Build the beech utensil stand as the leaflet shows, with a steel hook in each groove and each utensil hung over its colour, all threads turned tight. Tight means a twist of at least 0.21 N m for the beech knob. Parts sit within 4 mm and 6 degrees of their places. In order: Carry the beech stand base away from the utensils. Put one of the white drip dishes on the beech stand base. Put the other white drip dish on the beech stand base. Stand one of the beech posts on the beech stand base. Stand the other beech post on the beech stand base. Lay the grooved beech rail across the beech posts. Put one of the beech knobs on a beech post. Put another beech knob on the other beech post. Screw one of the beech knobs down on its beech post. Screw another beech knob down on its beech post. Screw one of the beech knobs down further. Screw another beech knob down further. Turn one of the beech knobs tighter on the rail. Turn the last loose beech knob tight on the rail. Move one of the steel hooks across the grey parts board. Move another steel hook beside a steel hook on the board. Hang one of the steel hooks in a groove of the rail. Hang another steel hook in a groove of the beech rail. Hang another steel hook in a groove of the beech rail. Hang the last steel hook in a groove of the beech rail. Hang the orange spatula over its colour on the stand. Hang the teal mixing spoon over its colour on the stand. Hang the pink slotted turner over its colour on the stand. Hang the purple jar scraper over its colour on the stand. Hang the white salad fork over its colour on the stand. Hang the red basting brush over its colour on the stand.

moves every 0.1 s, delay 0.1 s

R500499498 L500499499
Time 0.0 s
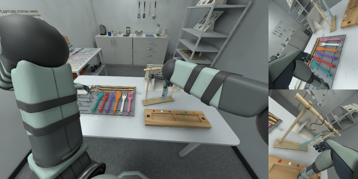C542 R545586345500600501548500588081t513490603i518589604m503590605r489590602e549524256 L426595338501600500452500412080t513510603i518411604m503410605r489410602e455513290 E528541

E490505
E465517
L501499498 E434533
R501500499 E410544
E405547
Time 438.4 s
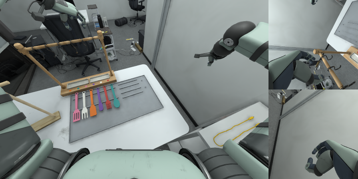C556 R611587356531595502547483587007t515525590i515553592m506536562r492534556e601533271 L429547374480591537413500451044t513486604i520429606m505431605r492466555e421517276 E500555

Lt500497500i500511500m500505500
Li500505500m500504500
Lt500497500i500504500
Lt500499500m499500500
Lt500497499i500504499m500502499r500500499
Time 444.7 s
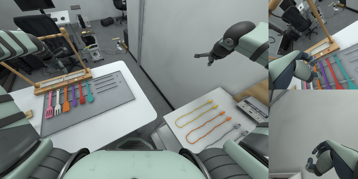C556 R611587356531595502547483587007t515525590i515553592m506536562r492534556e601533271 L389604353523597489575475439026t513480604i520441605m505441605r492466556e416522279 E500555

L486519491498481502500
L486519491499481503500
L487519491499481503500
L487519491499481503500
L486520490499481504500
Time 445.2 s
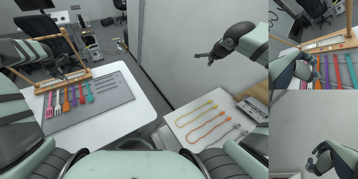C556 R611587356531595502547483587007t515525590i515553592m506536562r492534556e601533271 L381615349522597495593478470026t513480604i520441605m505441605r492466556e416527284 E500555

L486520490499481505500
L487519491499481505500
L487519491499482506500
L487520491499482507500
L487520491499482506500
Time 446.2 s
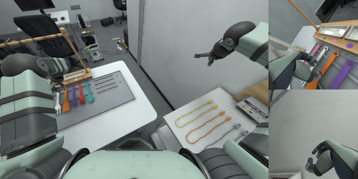C556 R611586356531595502547483587007t515525590i515553592m506536562r492534556e601533271 L366636340503600500593498536026t513480604i520441605m505441605r492466556e419550299 E500555

L496506497500494503500
hold
L500499498
hold
L500500499
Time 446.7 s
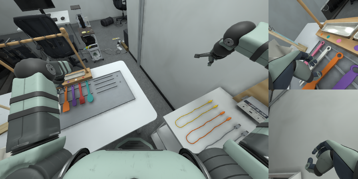C556 R611586356531595502547483587007t515525590i515553592m506536562r492534556e601533271 L365638339500600500591500541026t513480604i520441605m505441605r492466556e419552300 E500555

L501505500
L501511500
L502519501499501501500
L502524501499501502500
L502521501
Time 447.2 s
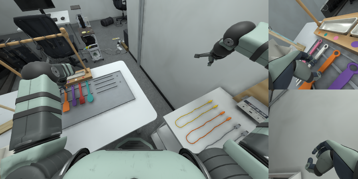C556 R611587356531595502547483587007t515525590i515553592m506536562r492534556e601533271 L366646340499600499592502540026t513480604i520441605m505441605r492466556e420559302 E500555

L501513500
L500506499500500500500
hold
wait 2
Lt500497500i500504500m500503500
Lt500496500i500505500m500505500
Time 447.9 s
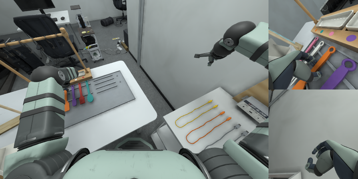C556 R611586356531595502547483587007t515525590i515553592m506536562r492534556e601533271 L366649340498600499592502540026t513480604i520441605m505441605r492466556e420562303 E500555

Lt500496500i500505500
Lt500496500i500506500m500505500
Lt500497500m500505500
Lt500497500
Lt499500500m500500499
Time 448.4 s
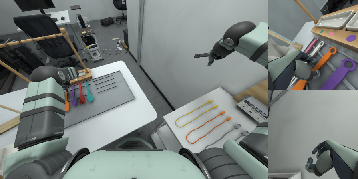C556 R611587356531595502547483587007t515525590i515553592m506536562r492534556e601533271 L366649340498600499592502540014t513475604i520449606m505448605r492466556e420562303 E500555

Lt501485495i499508497m500505497r500500499
Lt503472488i497514494m499512494r500500497
Lt505466482i497518492m499516492
Lt505466482i497518492m499516492
Lt506466481i496519491m499517491r500500498
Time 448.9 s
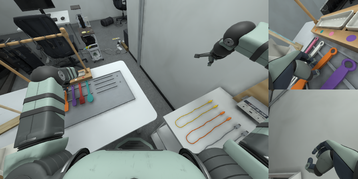C556 R611587356531595502547483587007t515525590i515553592m506536562r492534556e601533271 L366649340498600499592502540009t512472604i522451605m505449604r492466553e420562303 E500555

Lt505468483i493516493m498516492r500500498
Lt506472487i492511495m497513494r500500498
Lt507479492i495509497m498510496r500500498
L501496499t507486495i495506498m502507497r500500498
L501490499t506489496i498506498m501505498r500500498
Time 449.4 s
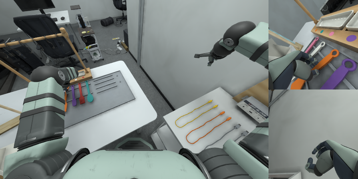C556 R611587356531595502547483587007t515525590i515553592m506536562r492534556e601533271 L366649340498600499592502540010t511473604i520450605m504449605r492466550e420562303 E500555

L500481498t503491498i499506498m501504499r500499498
L499472498t501491497i499508497
L496464497503500501500t501485495i499510496m500506497
L491460496507500503500t501482494i498511496m499507497r500499499
L484460494511499505500t502480493i498511496m499507496
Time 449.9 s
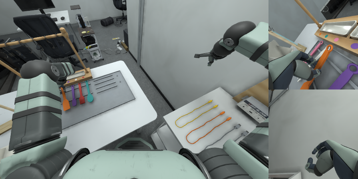C556 R611587356531595502547483587007t515525590i515553592m506536562r492534556e601533271 L365636340497600502592502540011t514473604i520450605m506450605r492465548e419549298 E500555

L478464492515499507500t502477491i498513495m499509496r500499499
L476467491517500507500
L476468491518500507500
L476468492518500508500t502479492m500508496
L476468492518500508500t502481492i497511495
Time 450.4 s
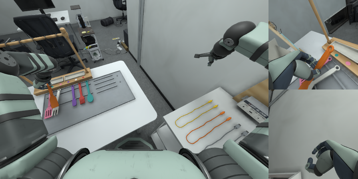C556 R611586356531595502547483587007t515525590i515553592m506536562r492534556e601533271 L353617338485594530591501541010t513473604i521450605m505450605r492464547e409532284 E500555

L475468492518500508500t502482493i497510496m500507496
L475468492518499508500t502484494i498509497m500506497
L476468493519499508500t502483494i499510497
L476468493519500508500t502481493i499511496m500507497
L475469493518500508500
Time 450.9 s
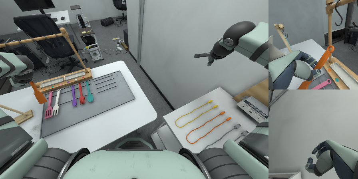C556 R611586356531595502547483587007t515525590i515553592m506536562r492534556e601533271 L340600336472575559591500542010t513473604i520450606m505450604r492464547e401524268 E500555

L475469493518500508500t502482494
L475475499516500507500t502483494i498510496
L475486509513500506500
L480497515509500504500t503484494i498509497m499506497
L488504516504500502500
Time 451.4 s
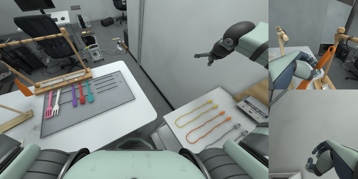C556 R611586356531595502547483587007t515525590i515553592m506536562r492534556e601533272 L326587338464552578591500542010t513473604i520450605m506450605r492464547e395527263 E500555

L494505510
Lt502483494i498510496m500507497
Lt502482494i498511496m500508497
hold
L501499499t502482493
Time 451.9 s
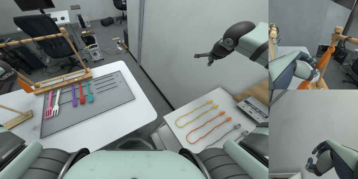C556 R611586356531595502547483587007t515525590i515553592m506536562r492534556e601533271 L323589341464550579591499542010t513473604i520450605m506450605r492464547e394529265 E500555

hold
Lt502484494i498510497m499507497
L501498500i498509497
Lt502485495m499506497
hold
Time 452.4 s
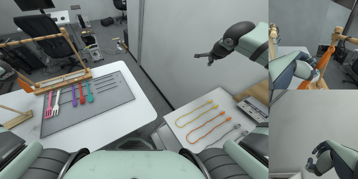C556 R611586356531595502547483587007t515525590i515553592m506536562r492534556e601533271 L324589342464550579591499542010t513473604i520450606m505450605r492464547e395529266 E500555

L501499499t502486495
hold
L501499500
L500500504497497502500t503483494i498510496m500507497
L500500508494494503500t503482494
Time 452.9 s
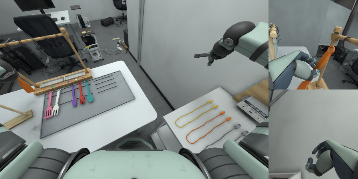C556 R611586356531595502547483587007t515525590i515553592m506536562r492534556e602533271 L323589343462551577590501543010t513473604i520450606m505450605r492464547e395530268 E500555

L500501511493492503500t503481493i498511496
L500502512494493503500m499508497
L499503509
L498503506499499501500
L497504504502500501500
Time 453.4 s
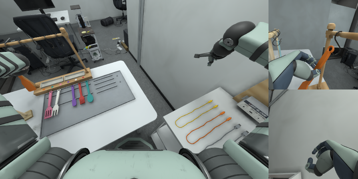C556 R611587356531595502547483587007t515525590i515553592m506536562r492534556e601533271 L322591348453556569586509551010t513473604i520450606m505450605r492464547e400536279 E500555

L497505504504500502500t502483494i499510496m500507497
L497505505506500503500
L498505505508500504500t502484495i499509497m500506497
L498506505508500504500t502485495
L498505504508500504500i498508497m499505497
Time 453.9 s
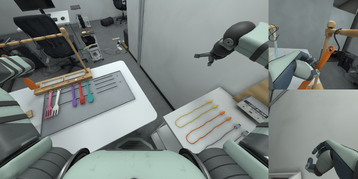C556 R611586356531595502547483587007t515525590i515553592m506536562r492534556e601533271 L321594351451545574585507552010t513473604i521450605m505450605r492464547e399541282 E500555

L498505504509500504500t502486495
L498505505509500504500
L497504505509500504500t502484494i498509496m500506497
L497504505509500505500t502480492i498511495m500508496
L497504506509501505500t503477491i498513495m500509496
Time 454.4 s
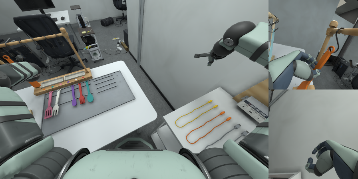C556 R611586356531595502547483587007t515525590i515553592m506536562r492534556e601533271 L319597355448529580585505553010t513473604i520450605m505450604r492464547e398548285 E500555

L497503506509501504500t503475489i498514495m500511495
L498503506510500504500t504473488i497515494
L498504506509500504500t504474489i497514495
L498503505508500504500t503477490i497512495m499510495
L498502504507500504500t503480492i497511496m498509496
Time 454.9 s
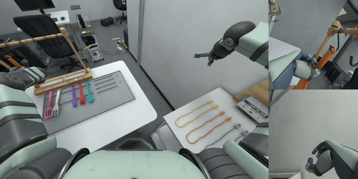C556 R611586356531595502547483587007t515525590i515553592m506536562r492534556e602533271 L317599359447511584584503553010t513473604i521451605m506450604r492464547e398557288 E500555

L499501502t503483494i497510496m498507497
Lt502485495i498508497m499506497
Lt502486496m500505498
Lt502487496
Li498508497
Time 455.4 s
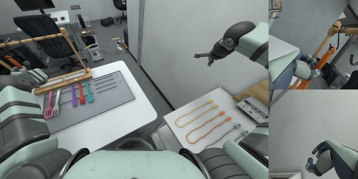C556 R611586356531595502547483587007t515525590i515553592m506536562r492534556e601533271 L317599360446508584584502554011t513474604i520450605m505450604r492464547e398560289 E500555

hold
L501499498t502485495
L501498497501500500500t503483494i499509497m499506497
Lt503482493i499510496m499507496
Lt503480493i498512496m499509497
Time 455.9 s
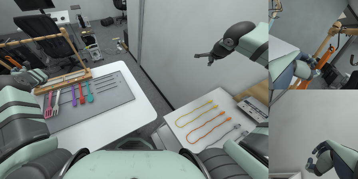C556 R611586356531595502547483587007t515525590i515553592m506536562r492534556e601533271 L317599359446507584584502554010t513473604i520450605m505450604r492464547e398560289 E500555

Lm500509497
Lt503478491i498513495m500509496
Lt501489497i499506498m500504498
Lt500500499i501500500m500500499
Lt500501500i500499500m500499500
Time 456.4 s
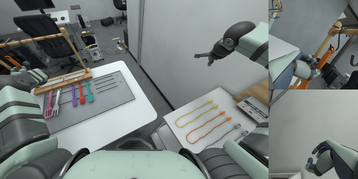C556 R611586356531595502547483587007t515525590i515553592m506536562r492534556e602533271 L317599359446507584584502554011t513474604i520450606m505450605r492464547e398560289 E500555

Li500499500
Lt501500500i500499500m500499500
Li500498500m499498500
Lt500504500i500495500m499494500
Lt500506500i499493500m500494500r500501504
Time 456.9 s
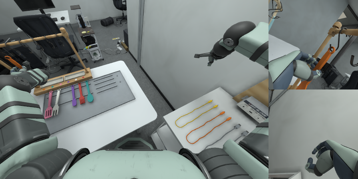C556 R611586356531595502547483587007t515525590i515553592m506536562r492534556e601533271 L317599359446507584584502554016t513476604i521447606m504447605r492464547e398560289 E500555

Lt500505500
Lt500502500m501497500r500501504
Lr500501505
hold
hold
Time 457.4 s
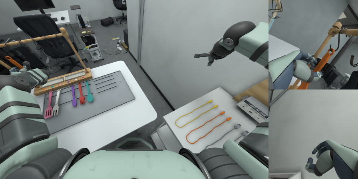C556 R611586356531595502547483587007t515525590i515553592m506536562r492534556e601533271 L317599359446507584584502554026t513480604i520441606m505442605r492466554e398560289 E500555

Lr500500502
L502499496
L505499491
L511498483499500500500
L518499476498500499500
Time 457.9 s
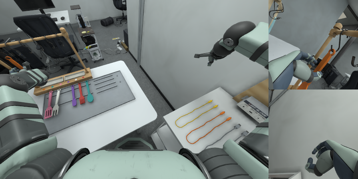C556 R611586356531595502547483587007t515525590i515553592m506536562r492534556e602533271 L319599356446508584584502554026t513480604i520441606m505441605r492466556e397556287 E500555

L527503478495500497500
L536510488490501494500
L541514497486501492500e512484503
L542516501484501491500e515487507
L541517502483501490500
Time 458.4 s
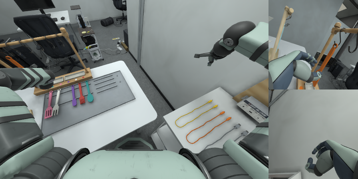C556 R611586356531595502547483587007t515525590i515553592m506536562r492534556e601533271 L337605350450530581586503551026t513480604i520441606m505441605r492466556e400545285 E500555

L540517502483501490500
L541518502483501490500
L540518503484501491500
L540518503484502491500
L540518503483502490500
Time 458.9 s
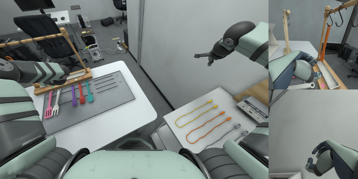C556 R611586356531595502547483587007t515525590i515553592m506536562r492534556e601533271 L359616352460561568588504548026t513480604i520441606m505441605r492466556e407542290 E500555

L540517503483501490500
L540517504484501490500
L540518504484502490500
L540518504484502491500
L540518503484501491500
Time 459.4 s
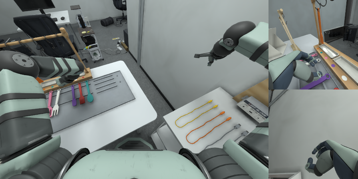C556 R611586356531595502547483587007t515525590i515553592m506536562r492534556e601533271 L381627353474585547590503544026t513480604i520441606m505441605r492466556e418544296 E500555

L540518503484501490500e530513517
L539518504484502490500e534514516
L537517504484502491500
L531514503487501493500
L522510502491501494500
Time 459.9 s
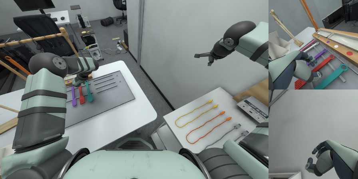C556 R611586356531595502547483587007t515525590i515553592m506536562r492534556e601533271 L401636354489597521591501542026t513480604i520441606m505441605r492466556e433551304 E500555

L512506500495501496500
hold
hold
L499499499
hold
hold
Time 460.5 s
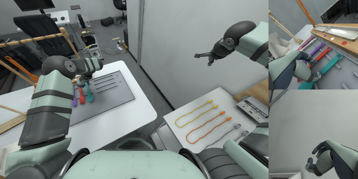C556 R611586356531595502547483587007t515525590i515553592m506536562r492534556e601533271 L405638354493598516591500541026t513480604i520441606m505441605r492466556e436553304 E500555

hold
L498500499
hold
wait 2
L500505498500500501500
L500511498499499501500
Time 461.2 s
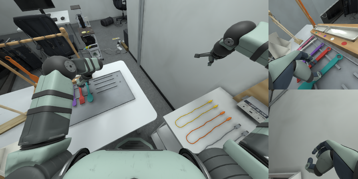C556 R611586356531595502547483587007t515525590i515553592m506536562r492534556e601533271 L405639354492598516591500541026t513480604i520441606m505441605r492466556e436554305 E500555

L501518499
L502522500499500501500
L501520499
L500513499
L499505498
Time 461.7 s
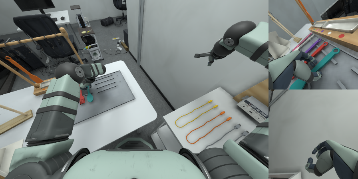C556 R611586356531595502547483587007t515525590i515553592m506536562r492534556e601533271 L405649354491599514591502542026t513480604i520441606m505441605r492466556e438563307 E500555

L499501498
hold
hold
Lt500497500i500506499m500503500
Lt500495500i500507499m500504500
hold
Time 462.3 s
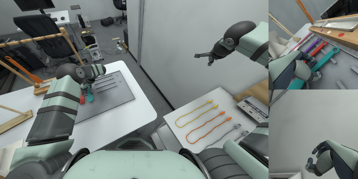C556 R611586356531595502547483587007t515525590i515553592m506536562r492534556e601533271 L405649354491599515591502542021t513478604i520445605m505444605r492466556e438563307 E500555

Lt500496500i500505500m500504500
Lt500496500m500504500
Lt500496500m500504500
Lt500494498i500503499m500502499
Lt502480492i498510496m500508496r500500498
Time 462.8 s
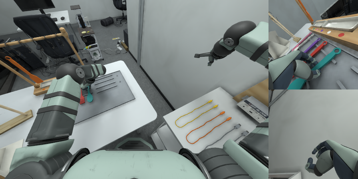C556 R611586356531595502547483587007t515525590i515553592m506536562r492534556e601533271 L405649354491599515591502542013t513474605i520449606m505448605r492466556e438563307 E500555

Lt504468483i497516492m499514492
Lt504467483i497517492m499515492r500500497
Lt505467482i497520491m499517492
Lr500500498
Li497520491r500500498
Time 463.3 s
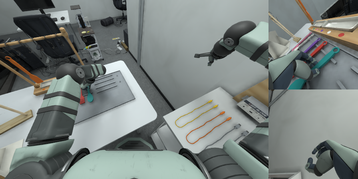C556 R611586356531595502547483587007t515525590i515553592m506536562r492534556e601533271 L405649354491599515591502542009t513472604i523451605m506449605r492466552e438563307 E500555

Lt504470484i494515493m499515492r500500498
Lt504475489i494511496m499511495r500500498
L499497499t504483493i496508497m498507496r500500498
L500491498t503487496i498506498m498506498r500500498
L500483498t503489497m499505498r500499498
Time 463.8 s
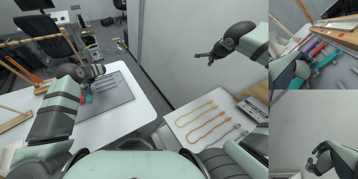C556 R611586356531595502547483587007t515525590i515553592m506536562r492534556e601533271 L405648354491599514591502542010t513472604i520450605m505448605r492466549e438562306 E500555

L499474499r500499498
L496469497501500501500t503485495i498509497m499507497
L490466495504500502500t503483493i498510496r500499499
L481466493508499503500t503481493i498511496m499508496e487467488
L471467489512499505500t502479492i499512496m500509496e480464483
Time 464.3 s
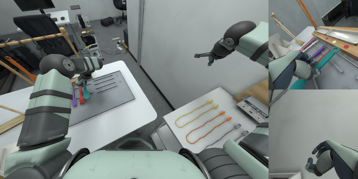C556 R611586356531595502547483587007t515525590i515553592m506536562r492534556e601533271 L401632353488597521591502542010t514472604i519449605m505449605r492464547e434548302 E500555

L464470487515500507500t503476490i498514494m500510495e474467480
L462472487517500507500t503475489i498515494
L462472487517500507500m500511495
L462472487516500508500t502477490
L462471487516500508500t502478491i499514495m499510496
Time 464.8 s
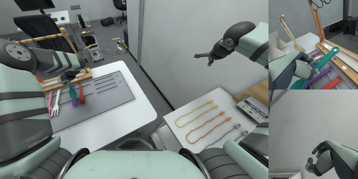C556 R611587356531595502547483587007t515525590i515553592m506536562r492534556e601533271 L381616348476584548591502542010t514472604i519450605m506449604r492464547e419532290 E500555

L462471487517500508500t502479492i499513495m499509496
L462472487517500508500t502481493i498512496
L462472488517500508500t501483494i497510496m500508496
L462472488516500508500t501485495i498509497m499506497
L462472488516500508500t501487496i499508497m499505498
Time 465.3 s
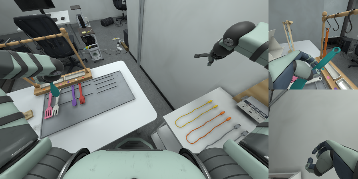C556 R611587356531595502547483587007t515525590i515553592m506536562r492534556e601533271 L361600344466562571591501542010t513473604i519450605m506449605r492464547e407526277 E500555

L463473488517500507500t501488496
L462473489517500507500
L465480496514500507500t502486496
L470492508510500505500t502484495i498509497m500506497
L479502515506500503500t502483494m500507497
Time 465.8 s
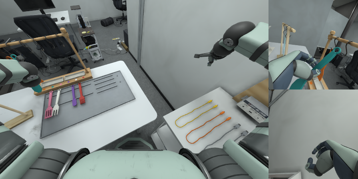C556 R611586356531595502547483587007t515525590i515553592m506536562r492534556e601533272 L342589343460536584590500543011t513473604i520450605m505449605r492464547e398527268 E500555

L487507515
L495505509
hold
hold
Lt502485495
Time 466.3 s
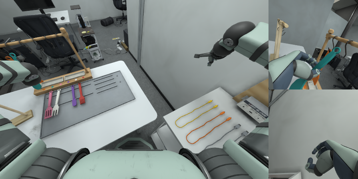C556 R611587356531595502547483587007t515525590i515553592m506536562r492534556e601533271 L338591347460534585590500543010t513473604i520450606m506449605r492464547e397531271 E500555

hold
Lm499506497
L501499500
L502499500
hold
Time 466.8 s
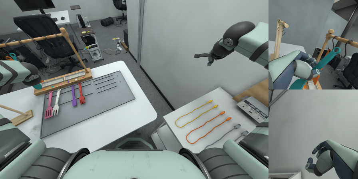C556 R611587356531595502547483587007t515525590i515553592m506536562r492534556e601533271 L339591347460534585590500543010t513473604i520450606m505449605r492464547e397531271 E500555

hold
L500498499t502484494i499510496m500507497
hold
L500499500
L499500504498497500500t502483494
L497502509497493500500t502482493i498510496
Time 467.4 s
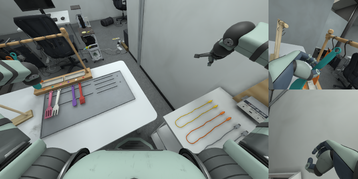C556 R611587356531595502547483587007t515525590i515553592m506536562r492534556e601533271 L338591347459535585590500543010t513473604i520451605m505449605r492464547e398532273 E500555

L496503512497492499500t502481493m499508497
L496504512497492499500
L497503510i497511496
L497503507
L497504505502500501500
